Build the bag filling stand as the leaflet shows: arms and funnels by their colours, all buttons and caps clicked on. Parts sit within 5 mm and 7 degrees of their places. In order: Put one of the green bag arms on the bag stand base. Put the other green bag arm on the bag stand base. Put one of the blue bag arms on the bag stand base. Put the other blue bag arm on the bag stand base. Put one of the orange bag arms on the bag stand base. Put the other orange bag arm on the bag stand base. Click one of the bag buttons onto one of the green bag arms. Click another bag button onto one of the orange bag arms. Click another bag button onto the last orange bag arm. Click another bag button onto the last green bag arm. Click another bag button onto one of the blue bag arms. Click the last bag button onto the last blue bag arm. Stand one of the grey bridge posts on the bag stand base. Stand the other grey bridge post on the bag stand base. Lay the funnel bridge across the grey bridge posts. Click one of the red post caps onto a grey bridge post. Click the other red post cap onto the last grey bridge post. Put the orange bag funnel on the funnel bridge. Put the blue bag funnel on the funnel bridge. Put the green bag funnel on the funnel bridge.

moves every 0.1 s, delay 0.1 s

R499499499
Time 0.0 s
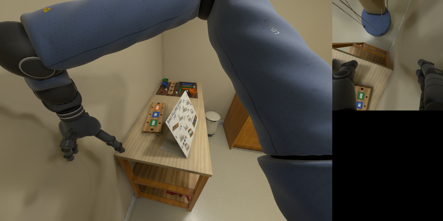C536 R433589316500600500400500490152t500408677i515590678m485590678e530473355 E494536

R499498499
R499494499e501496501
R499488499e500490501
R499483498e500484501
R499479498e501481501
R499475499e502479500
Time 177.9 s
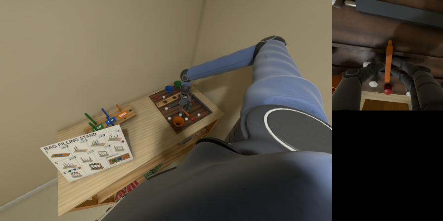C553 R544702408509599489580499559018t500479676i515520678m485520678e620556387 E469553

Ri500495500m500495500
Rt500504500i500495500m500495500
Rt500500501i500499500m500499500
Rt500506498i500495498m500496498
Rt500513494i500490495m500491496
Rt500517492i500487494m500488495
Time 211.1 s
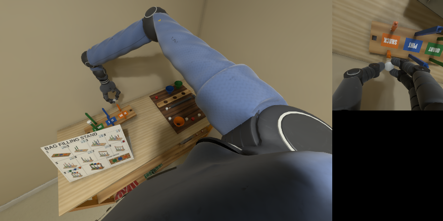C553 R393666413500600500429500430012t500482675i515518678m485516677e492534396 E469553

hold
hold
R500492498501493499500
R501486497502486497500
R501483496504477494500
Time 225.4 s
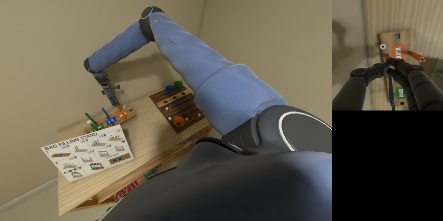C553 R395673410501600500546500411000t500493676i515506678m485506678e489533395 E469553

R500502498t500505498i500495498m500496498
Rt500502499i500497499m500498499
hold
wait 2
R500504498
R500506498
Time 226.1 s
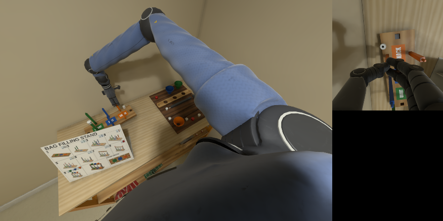C553 R395674410500600500546500411000t500494675i515505677m485506677e489534395 E469553

hold
R500505498500500500500
hold
hold
R501497499
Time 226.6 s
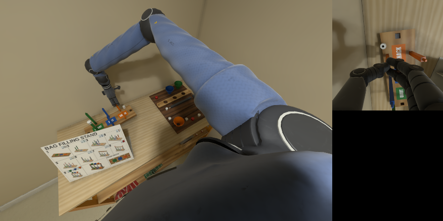C553 R394675410500600500546500411000t500494675i515505677m485506677e489535395 E469553

R503490502t500501500i500499500m500499500
R508489510501499500500t500500499i500501500m500501500
R513491517t500496500i500505500m500504500
R515497521500498500500t500486501i500514500m500513501
R514504520t500484502i500514501m500515501
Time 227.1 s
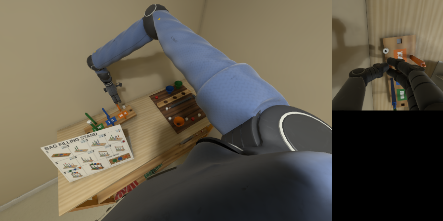C553 R399671416500600501547500412000t500491675i515508677m485508677e493532396 E469553

R509515513500499500500i500512500
R503524505t500494500i500507500m500507500
R499528499t500497500
R498527497
R499523497
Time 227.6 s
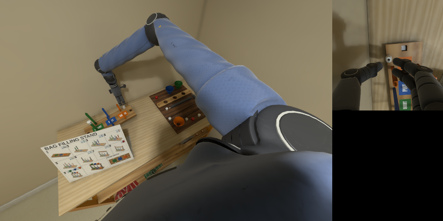C553 R402682420500600500548500412024t500476676i515523678m485523678e493539397 E469553

R500518498
R500509499
R500502498
hold
hold
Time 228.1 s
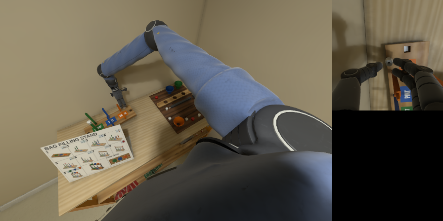C553 R401689420500600500548500412025t500476676i515523678m485523678e492545396 E469553

hold
hold
hold
hold
hold
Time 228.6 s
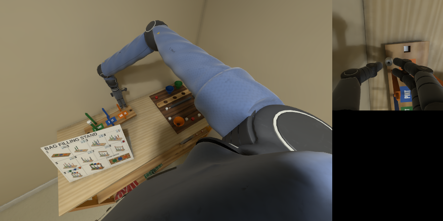C553 R401689420500600500548500412025t500476676i515523678m485523678e492545396 E469553

hold
R499506499
R499513499500499499500
R499516498
R499513499e496522498
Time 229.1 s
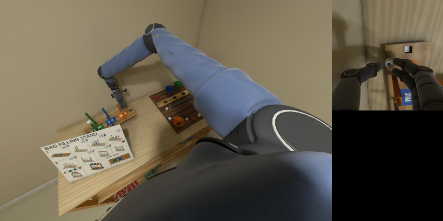C553 R401693420501600500549499413025t500475676i515523678m485523678e490547396 E469553

R500507499e499520500
R502502499
hold
Rt500504500i500497500m500496500
Rt500505500i500496500
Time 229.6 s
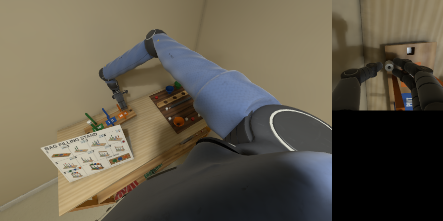C553 R402696420501600500549500413025t500476676i515523678m485523678e491552396 E469553

Ri500496500m500495500
R499499499t500505500i500496500m500495500
Rt500505500i500496500m500495500
Ri500496500m500495500
Rt500499500i500495500m500501500
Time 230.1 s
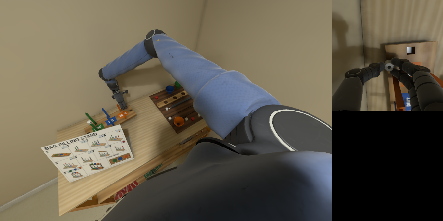C553 R401696420501600500549500413012t500483677i515518678m485517678e491552396 E469553

Rt500504498i500498499m500497499
Rt500512495i500493497m500491496
Rt500515494i500492496m500489496
Rt500513495
Ri500491496
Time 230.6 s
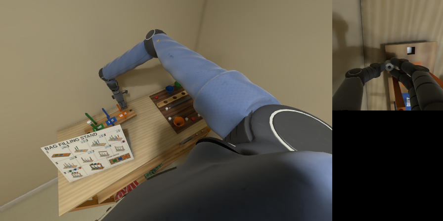C553 R401697420501600500549500413008t500485676i515516678m485516678e491552396 E469553

Rm500489496
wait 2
R500485498
R503473496500503500500
R514471490497511503500t500512495e527484512
R527477481494520507500t500513495i500490497m500488496
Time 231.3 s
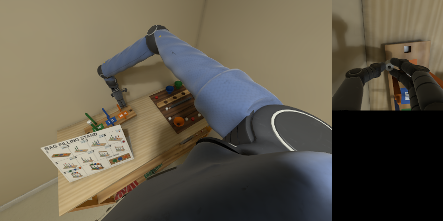C553 R402690419500600500546500411008t500485676i515516677m485515678e493549397 E469553

R532483480490528510500t500515494i500488496m500487495e571505523
R529491482487533511500t500517493i500487495m500485494
R525498484484535510500i500486494
R523500484482536509500
R521499485480535508500
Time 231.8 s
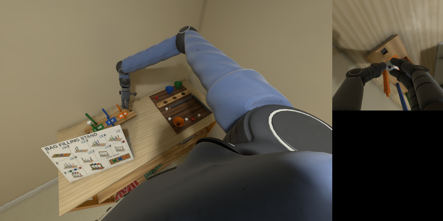C553 R416685410478597486493484402007t500486676i515516678m485515678e527553406 E469553

R521499485478534507500e564534499
R522500486477533506500
R523500485475532505500
R522500486473531504500
R522502485472530502500
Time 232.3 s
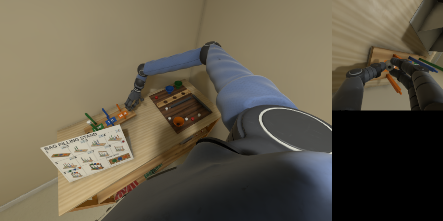C553 R426684402455584470444447436007t500486676i515516678m485515678e561569405 E469553

R522503485470528501500e546532484
R522503485469526501500
R521503486468525500500
R521504486467523499500
R522507485465521498500
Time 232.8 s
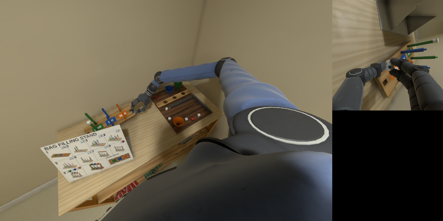C553 R437684395436563456428431505007t500486676i515516678m485515678e586585396 E469553

R522509485464520498500
R524515483464518497500e527532476
R526522481465515497500
R523527484473511497500
R517530487483506499500
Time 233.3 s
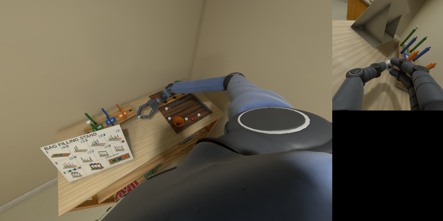C553 R449692387423537448437458565007t500486676i515516678m485515678e602601384 E469553

R509525492492502500500t500512494i500488495m500488495
R503517496497501500500t500510496i500490496m500489496
R500509499
R500505498
R500502498
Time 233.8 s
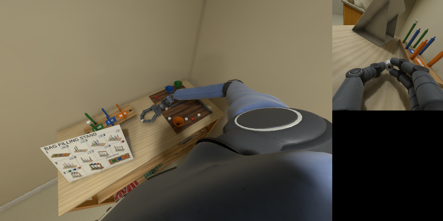C553 R452702385421531447439466572008t500485676i515516678m485515678e602610379 E469553

Rm500490496
hold
R499498499
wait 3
R499501498500499500500
R499504498
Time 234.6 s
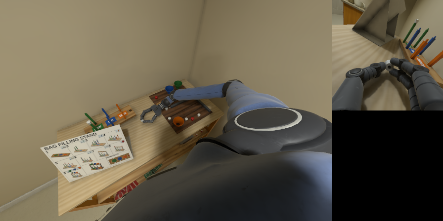C553 R452702385421531447439466571008t500485676i515516678m485515678e602610379 E469553

R499505499
R500504499
R500503499
R500503499
R500503499
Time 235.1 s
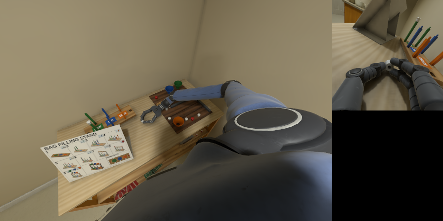C553 R452705385421531447438466571008t500485676i515516678m485515678e600611379 E469553

R500502499
hold
R499499498
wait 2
Rt500509497i500492497m500492497
Rt500503499i500497499m500497499
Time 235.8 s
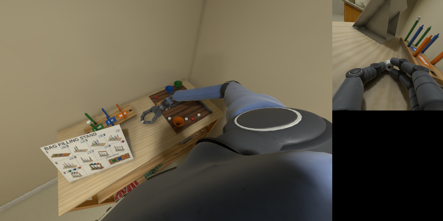C553 R452706385421531447438466571008t500485676i515516678m485515678e600612379 E469553

Rt500499500i500501500m500501500
R500498499t500498500i500502500m500502500
Rt500497500i500503500m500503500
Rt500496500i500504500m500504500
Ri500504500m500504500
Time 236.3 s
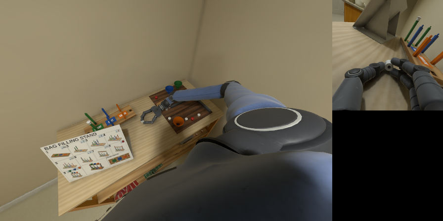C553 R452706385421531447438466571013t500482677i515518678m485517678e600612379 E469553

Rt500497500i500502500
hold
hold
hold
Rt500499500
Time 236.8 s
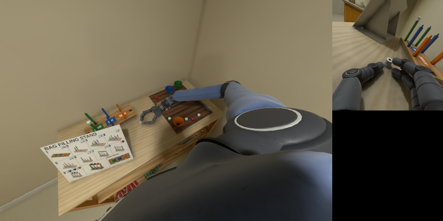C553 R452706385421531447438466571020t500478677i515521678m485521678e600612379 E469553

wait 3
Rt500499500
hold
hold
R507490504m500499500
R514479508501500499500t500495500i500504500m500503500e512482504
R510462506506500491500t500496500m500504500
R501451499512500482500
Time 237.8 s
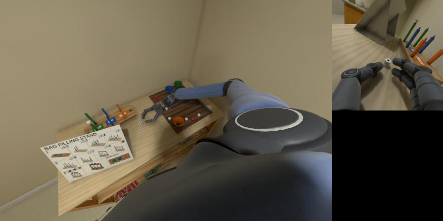C553 R456701387422534447438467571025t500475676i515523678m485522678e603608380 E469553

R495453494516499476500
R491461491518499473500
R488468490520499471500e470463528
R487474490520500470500e454468531
R485484489519500472500e438476531
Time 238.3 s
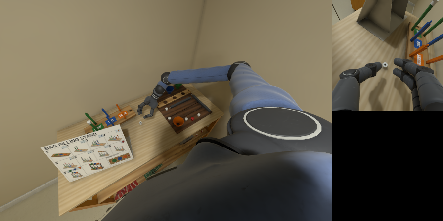C553 R453681385448578465425477562029t500473676i515525678m485525678e602587390 E469553

R484496487517499474500
R484508487516499475500
R485519488515500477500
R486525489514500479500e416501510
R488528490511499484500e428493507
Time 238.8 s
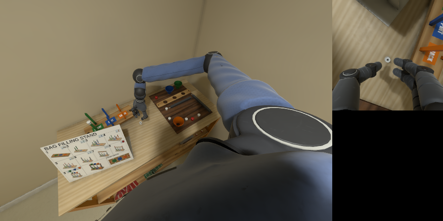C553 R447685380486599491419494559029t500473676i515525678m485525678e567580402 E469553

R490529492507500490500e445485505
R495523495504500495500e466487503
R499513497e484493501
R501507498e495498500
R500503499
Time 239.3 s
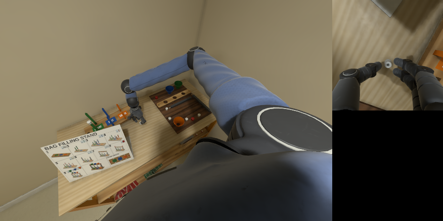C553 R445697378499600500418499558029t500473676i515525678m485525678e543575405 E469553

hold
hold
hold
hold
hold
hold
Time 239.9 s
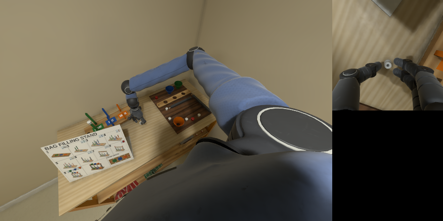C553 R445698378499600500418499558029t500473676i515525678m485525678e542575405 E469553

hold
R499507499500500499500
R499516500
R499519500500500499500
R500516500
R501509499
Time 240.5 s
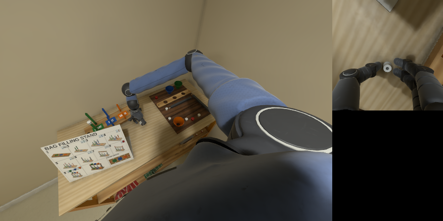C553 R444704379500600499418501558029t500473676i515525678m485525678e541578404 E469553

hold
hold
Rt500504500i500496500m500496500
Rt500505500m500495500
Ri500496500
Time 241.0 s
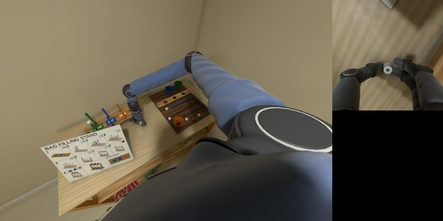C553 R445706379500600500418500558025t500475676i515523678m485523678e541580404 E469553

Rt500505500i500495500m500495500
Rt500505500m500495500
Ri500495500m500495500
Rt500499500i500495500m500500499
Ri500495500m500500499
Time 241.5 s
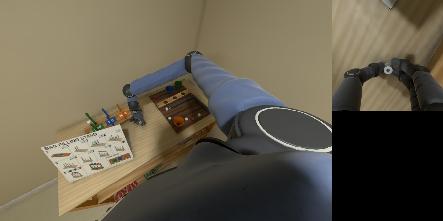C553 R445706379500600500418500558015t500481677i515517678m485519679e541580404 E469553

Rt500504499i500499500m500496499
Rt500510497i500497498m500492498
Rt500515495i500494497m500488497
Rt500513495i500493497m500487496
Rm500485495
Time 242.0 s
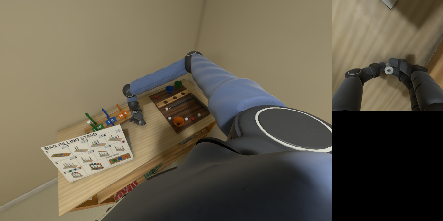C553 R445706379500600500418500558007t500484676i515509675m485520679e541580404 E469553

Ri500497499m500484494
hold
hold
R500494499497501505500
R501489499492501510500
R504489501488501516500e562503498
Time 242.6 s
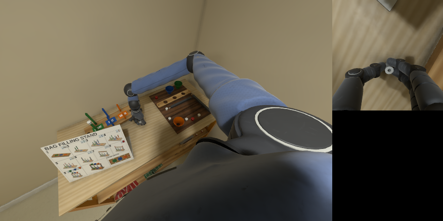C553 R445704379496600497419499559006t500484676i515506675m485520679e544580404 E469553

R505494501485501521500e575510492
R505497503483501524500e578516486
R505498503481501526500e574519481
R504499503481502527500e566523477
R505500503481502528500e556525476
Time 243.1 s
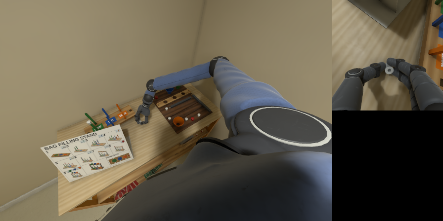C553 R445702380455583467424484563006t500484676i515506675m485520679e583587397 E469553

R505500503481502528500e544527476
R505500503481502528500e532531476
R504502502482502527500e520535477
R504505502483502525500e511538478
R503507501486502520500m500483494e502535482
